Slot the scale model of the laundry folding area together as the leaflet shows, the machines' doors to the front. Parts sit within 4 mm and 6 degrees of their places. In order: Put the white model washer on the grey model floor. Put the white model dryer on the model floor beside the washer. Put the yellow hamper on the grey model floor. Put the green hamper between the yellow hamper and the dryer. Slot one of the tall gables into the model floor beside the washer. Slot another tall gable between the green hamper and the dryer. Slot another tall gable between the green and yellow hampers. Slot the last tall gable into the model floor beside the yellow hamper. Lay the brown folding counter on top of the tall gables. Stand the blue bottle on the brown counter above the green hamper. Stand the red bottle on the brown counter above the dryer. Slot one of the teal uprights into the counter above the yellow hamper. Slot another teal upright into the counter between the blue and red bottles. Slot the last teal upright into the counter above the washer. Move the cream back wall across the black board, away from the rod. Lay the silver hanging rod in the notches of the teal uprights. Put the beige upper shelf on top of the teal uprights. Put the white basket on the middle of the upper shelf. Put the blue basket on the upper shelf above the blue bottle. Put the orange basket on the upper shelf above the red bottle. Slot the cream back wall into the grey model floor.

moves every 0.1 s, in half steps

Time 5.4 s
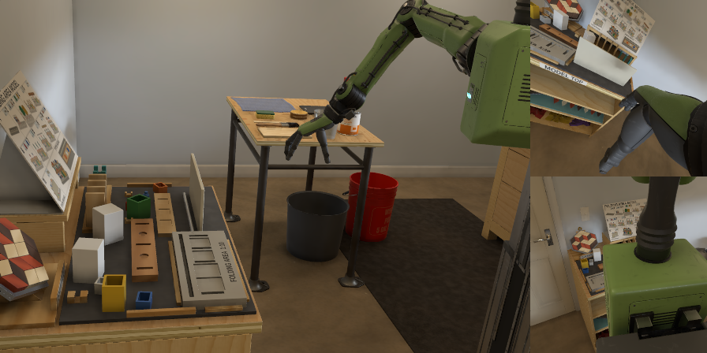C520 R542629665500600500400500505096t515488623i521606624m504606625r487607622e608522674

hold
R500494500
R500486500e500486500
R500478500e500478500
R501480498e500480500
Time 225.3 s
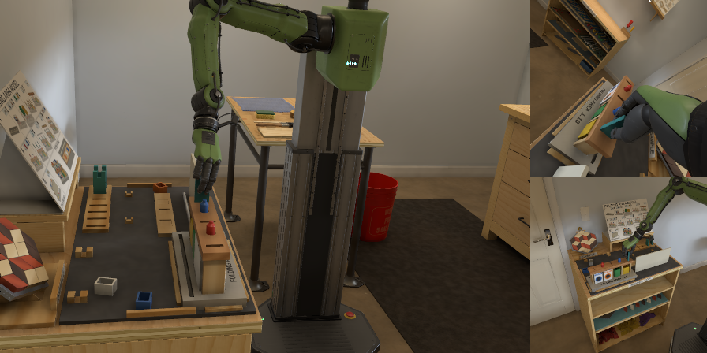C520 R472628585483598492528497404007t514535625i521558625m504557626r490540566e464524657

Rt500497500i499504500m500504500
Rt500493500i500507500m500507500
Ri502505500m501506500
Rt501496499
Rt501499499i502501500m502501499
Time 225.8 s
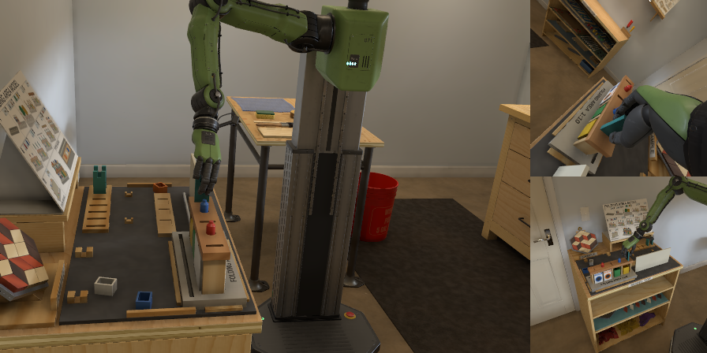C520 R472628585483598492528497404021t515528625i522565625m505565626r490540566e464525657

hold
Ri501500500
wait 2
R500488500495498496500
R499478502491496492500
R499472504486494489500
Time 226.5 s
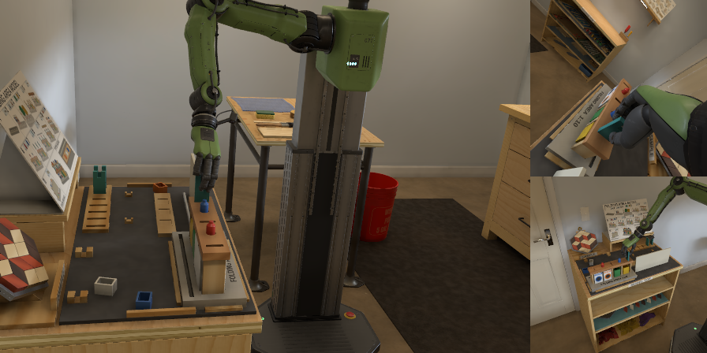C520 R472625585487598488529492405021t515529624i524565625m506565625r490540566e461525660

R498474506484494487500
R499482504488494490500
R500490500492496494500
hold
R501498498498500499500
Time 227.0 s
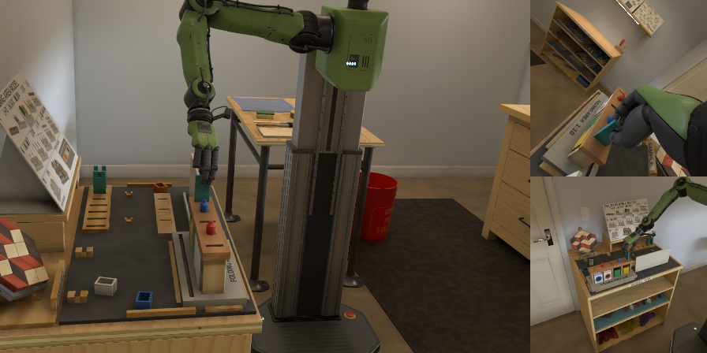C520 R472622585494598480531483407021t515529624i524565625m506565625r490540566e455530670

hold
hold
hold
hold
R500490497496494492500t500502500i500498500m500499500
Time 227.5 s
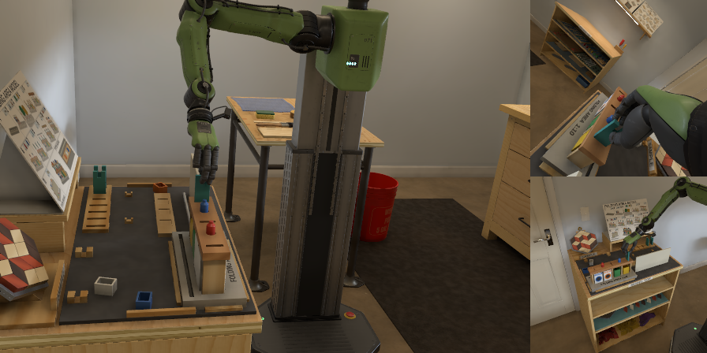C520 R472622585494598479532482407021t515529624i524565625m506565625r490540566e455531670

R497478497494486482500t501509498i499495499m500496499r500500499
R493468499493480474500t500503500i500498500m500499500r500500501
R486464504493476474500t500508498i500496499m500496499r500500498
R463474511496480479500t499496501i501502500m500501501r500500501
R438490520501486486500
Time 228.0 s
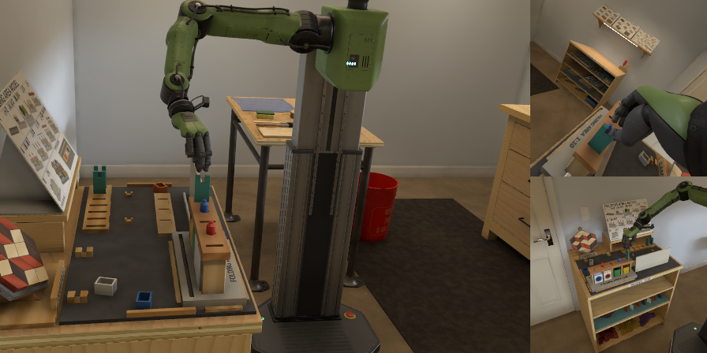C520 R468615586517596476542471414013t515534623i524561625m506562625r490540565e451537678

R415508529507494495500r500500501
R406522537507500501500m500501500
R402528545507502503500
R404528549508504506500
R406526553508506509500
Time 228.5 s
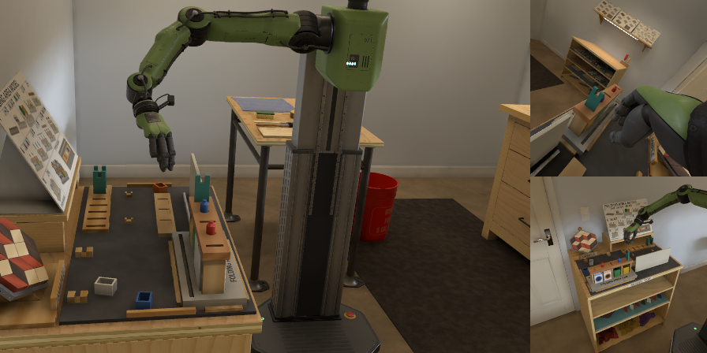C520 R444620596516597481542476412018t515530624i524563625m506563625r490540566e450542681

R409524555508506509500
R413524561507506508500
R416524566507506508500
R418524570508508509500
R421524573507508511500
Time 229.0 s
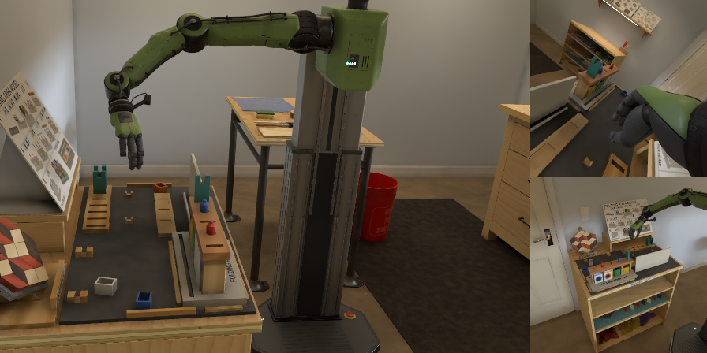C520 R421627613508599486538485409018t515530624i524563625m506563625r490540566e449547685

R426524574507508511500
R427522578507508511500
R429522582508510512500
R432522584507510513500
R434522585507510513500
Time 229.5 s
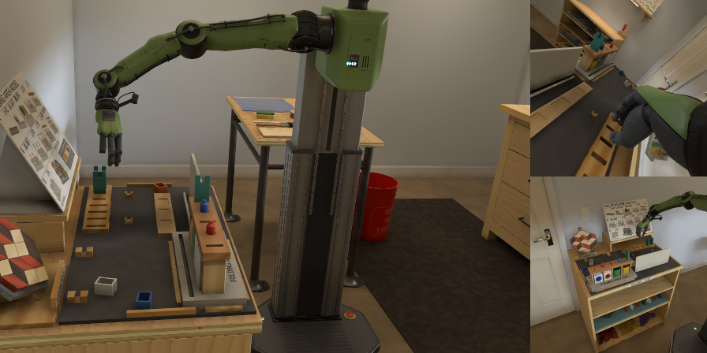C520 R402632634497600492532493405018t515530624i524563625m506563625r490540566e448553691

R438520586506510512500
R443524587506512515500
R448528584506512515500
R464528561503510512500
R482526532501506508500
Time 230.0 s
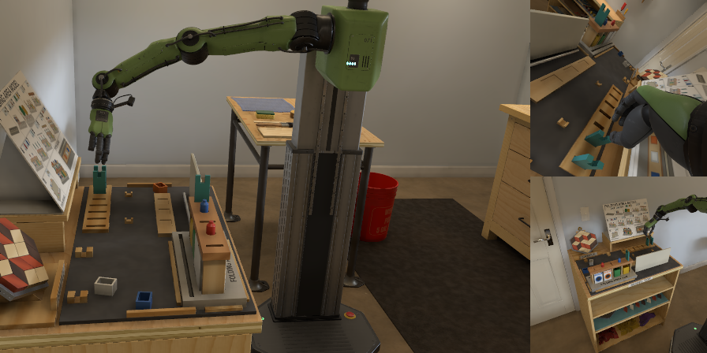C520 R389639653485599496523499403018t515530624i524563625m506563625r490540566e448559699

R494516511501502506500
hold
hold
hold
R500506500
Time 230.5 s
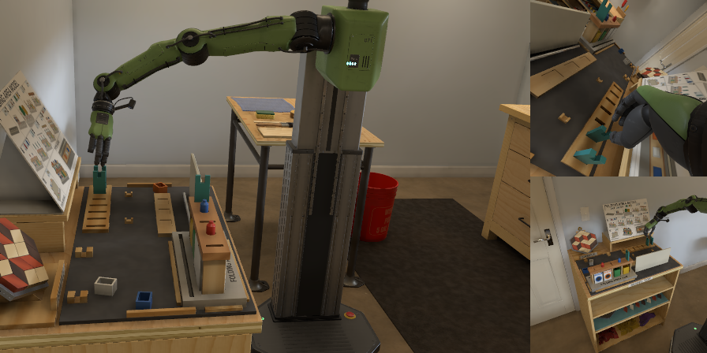C520 R389640654483598496523500403018t515530624i524563625m506563625r490540566e448560700

R500518500e500518500
R500534500e500534500
R501546498e502544501
R500554500e500550503
R500550500e500548500
